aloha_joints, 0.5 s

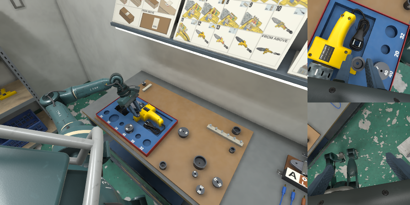R joints -16 135 41 96 -44 100 -147, 382 -292 1159, 0 0 -100, 0 -100 0, 110. L joints 95 120 -89 118 -69 78 -52, 274 468 920, 31 -34 -89, -75 -66 -1, 28. Torso joints 311. Base. Camera 219 -112 1561, 18 68 -71, 96 -29 -4
[1.655, 2.101, -1.553, 2.061, -1.198, 1.358, -0.908, 0.26, -0.273, 2.362, 0.708, 1.670, -0.775, 1.738, -2.574, 1.00, 0.311, 0.000, 0.000, 0.000]

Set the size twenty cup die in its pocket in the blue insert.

[1.645, 2.108, -1.666, 2.301, -1.203, 1.303, -1.031, 0.17, -0.273, 2.361, 0.708, 1.671, -0.775, 1.738, -2.574, 1.00, 0.311, 0.000, 0.000, 0.000]
